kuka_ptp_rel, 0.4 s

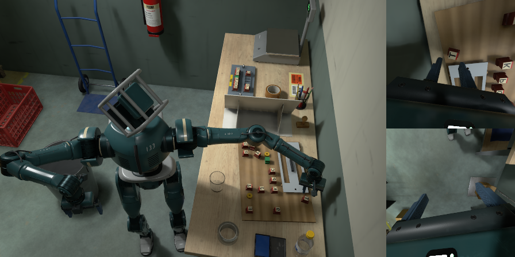R joints 132 53 -104 116 -59 97 -118, 360 -210 346, 0 0 -100, 0 100 0, 110. L joints 97 90 -117 40 104 -72 98, 240 800 98, 3 8 -100, -51 -86 -9, 39. Torso joints 499. Base. Camera 1002 191 1560, -65 4 -76, 10 100 -3

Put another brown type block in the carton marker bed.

L: PTP_REL {A1 -1.05, A2 -0.38, A3 -0.88, A4 -0.21, A5 1.59, A6 1.08, A7 0.14}
